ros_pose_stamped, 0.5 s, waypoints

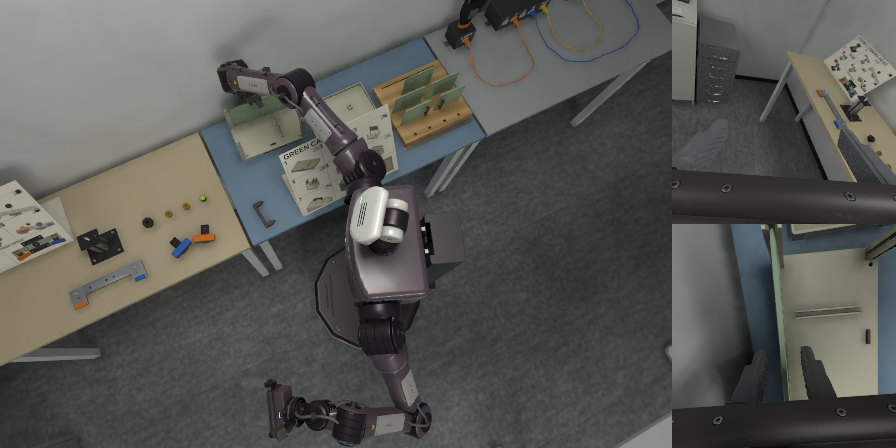R 405 -674 939, -20 -6 -98, -32 95 0, 33. L 427 371 1179, 90 -13 -42, 2 -95 33, 110. Base. Camera 211 245 2406, -4 -27 -96, -100 8 2
right_pose: {position: {x: 0.4053, y: -0.6744, z: 0.9392}, orientation: {x: 0.161, y: -0.981, z: 0.016, w: 0.103}}
right_gripper: {position: 0.0325}
left_pose: {position: {x: 0.4271, y: 0.3708, z: 1.1793}, orientation: {x: 0.836, y: 0.095, z: 0.523, w: 0.136}}
left_gripper: {position: 0.1100}
base: {forward: 0.0000, left: 0.0000, turn_left: 0.000}

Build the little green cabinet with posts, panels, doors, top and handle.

right_pose: {position: {x: 0.3853, y: -0.6488, z: 0.9935}, orientation: {x: 0.161, y: -0.981, z: 0.016, w: 0.104}}
left_pose: {position: {x: 0.4269, y: 0.3711, z: 1.1792}, orientation: {x: 0.836, y: 0.095, z: 0.523, w: 0.136}}
